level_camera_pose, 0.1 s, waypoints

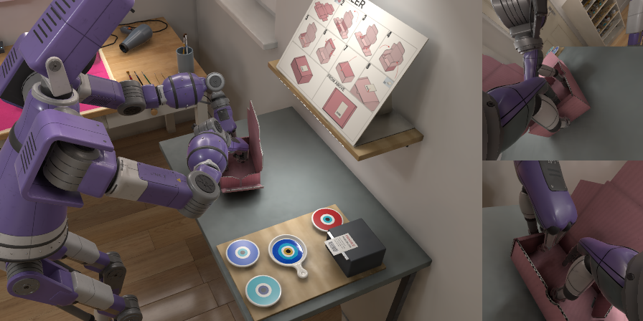R -24 1074 1193, 0 100 0, 81 0 58, 33, tips 15 14 124, 15 80 125, 6 44 74, -10 40 66. L -47 1062 1271, 21 98 -5, -21 9 97, 2, tips 15 -33 124, 16 -55 124, 6 -45 61, -10 -42 58. Base. Camera 1891, 0 66 75, 100 0 0
R494769548500600500581500558033t500500500i500500500m500500500r500500500 L488766568521598495479509597002t500500500i500500500m500500500r500500500 B500500500

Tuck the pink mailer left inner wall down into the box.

R494771548500600500581500558033 L487771568519598494479510597000t500494498i500502499m500501505r500500499
